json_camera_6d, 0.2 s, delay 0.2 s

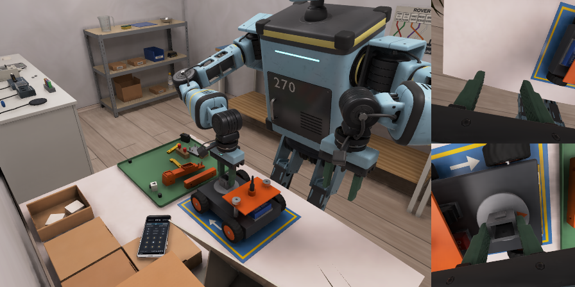R 36 116 998, 1 86 51, -66 -38 65, 38. L 294 107 718, 2 86 51, -66 -37 65, 55. Base. Camera 1517, -2 -86 -51
{"right": {"position": [0.036, 0.116, 0.998], "rotation": [-0.755, 0.346, -0.557, -0.656, -0.381, 0.652], "gripper": 0.038}, "left": {"position": [0.294, 0.107, 0.718], "rotation": [-0.752, 0.346, -0.561, -0.659, -0.371, 0.654], "gripper": 0.055}, "base": [0.000, 0.000, 0.000]}

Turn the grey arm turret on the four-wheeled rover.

{"right": {"position": [0.036, 0.115, 0.998], "rotation": [-0.472, 0.457, -0.754, -0.881, -0.233, 0.411], "gripper": 0.032}, "left": {"position": [0.294, 0.107, 0.718], "rotation": [-0.752, 0.346, -0.561, -0.659, -0.371, 0.654], "gripper": 0.054}, "base": [0.000, 0.000, 0.000]}
